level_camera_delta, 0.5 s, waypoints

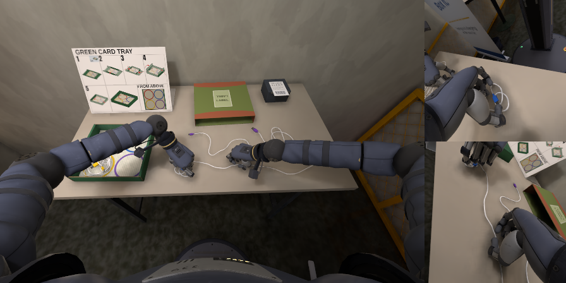R 105 664 352, -1 100 0, -82 -1 58, 3, tips 17 34 106, 18 60 108, 6 43 74, -10 41 66, -21 39 60. L -122 649 320, -4 100 2, -80 -5 60, 30, tips 16 -16 107, 16 -78 107, 6 -43 74, -10 -40 66, -21 -39 60. Base. Head 0 54. Camera 1460, 0 81 58, 100 0 0

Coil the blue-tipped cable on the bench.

R500502500500500500501t500500500i499503501m500500500r500500500l500500500 L498517500500452499501t500500500i500500500m500500500r499500500l500500500 B500500500
